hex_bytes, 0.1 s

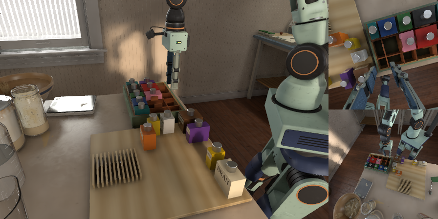R 35 318 781, -1 100 0, -27 -1 96, 41. Base. Camera 480, 1 49 87, 100 -2 0

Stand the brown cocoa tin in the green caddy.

77F6CF834800800800B3E800800800
